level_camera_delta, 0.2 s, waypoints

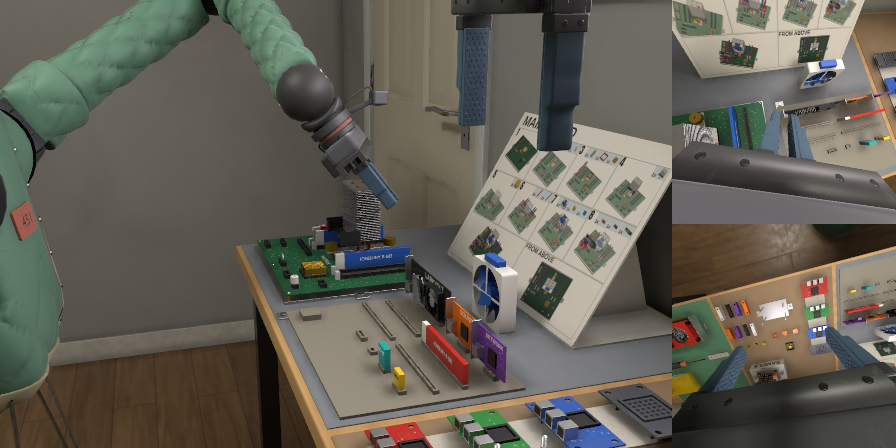R 123 72 513, 0 100 0, -26 0 97, 110. L 77 272 1083, 61 79 -8, -14 0 -99, 13. Base. Camera 435, -1 28 96, 100 2 0

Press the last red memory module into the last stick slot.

R500500500500500500500 L508507464500520499500 B500500500
